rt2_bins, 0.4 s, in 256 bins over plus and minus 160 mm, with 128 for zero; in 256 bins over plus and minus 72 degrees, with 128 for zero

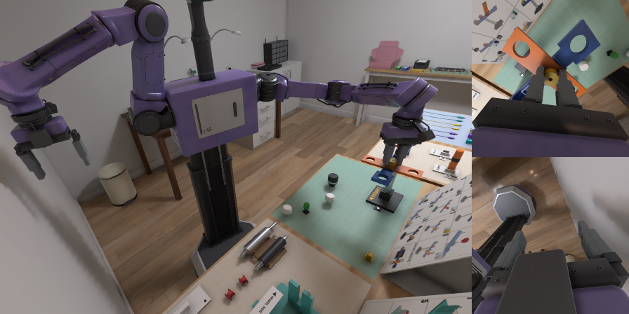R 204 -487 397, 0 0 -100, 0 -100 0, 94. L 551 390 250, 0 -1 -100, -65 -76 1, 24. Base. Camera 850 -295 682, -77 36 -53, 48 87 -10

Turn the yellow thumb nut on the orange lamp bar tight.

0 128 128 128 128 128 128 0 128 128 128 128 129 175 149 128 128 128
